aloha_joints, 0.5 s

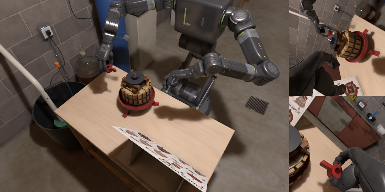R joints 83 49 -70 93 63 -71 35, 594 -245 230, 0 0 -100, 99 14 0, 30, tips 15 24 124, 24 69 125, 7 69 125, -10 42 56, -22 42 51. L joints 67 48 -50 104 85 -61 -49, 540 142 253, 49 -7 -87, -6 99 -12, 51, tips 15 -14 124, 24 -80 125, 6 -80 125, -10 -40 66, -22 -39 60. Torso joints 264. Base. Camera 1081 420 949, -48 -41 -78, -61 79 -3
[1.162, 0.831, -0.872, 1.806, 1.479, -1.067, -0.851, 0.53, 0.015, -0.014, 0.124, 0.024, -0.080, 0.125, 0.006, -0.080, 0.125, -0.010, -0.040, 0.066, -0.022, -0.039, 0.060, 1.449, 0.851, -1.226, 1.615, 1.091, -1.237, 0.613, 0.31, 0.015, 0.024, 0.124, 0.024, 0.069, 0.125, 0.007, 0.069, 0.125, -0.010, 0.042, 0.056, -0.022, 0.042, 0.051, 0.264, 0.000, 0.000, 0.000]

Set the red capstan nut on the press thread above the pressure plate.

[1.162, 0.831, -0.872, 1.808, 1.480, -1.068, -0.851, 0.53, 0.015, -0.013, 0.124, 0.024, -0.080, 0.126, 0.006, -0.080, 0.125, -0.010, -0.040, 0.066, -0.021, -0.039, 0.060, 1.580, 0.663, -1.201, 1.618, 1.235, -1.337, 0.496, 0.16, 0.017, 0.048, 0.117, 0.023, 0.057, 0.122, 0.006, 0.058, 0.120, -0.010, 0.043, 0.056, -0.021, 0.042, 0.051, 0.264, 0.000, 0.000, 0.000]
